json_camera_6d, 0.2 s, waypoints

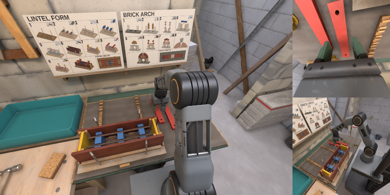R 84 59 775, 0 72 69, -97 17 -17, 57. Base. Head -12 44. Camera 677, 0 -72 -69
{"arm": {"position": [0.084, 0.059, 0.775], "rotation": [0.245, 0.672, -0.699, -0.970, 0.172, -0.174], "gripper": 0.057}, "base": [0.000, 0.000, 0.000], "head": [-0.209, 0.767]}

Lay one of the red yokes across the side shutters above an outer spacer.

{"arm": {"position": [0.083, 0.067, 0.783], "rotation": [0.245, 0.672, -0.699, -0.970, 0.172, -0.174], "gripper": 0.057}, "base": [0.000, 0.000, 0.000], "head": [-0.208, 0.766]}
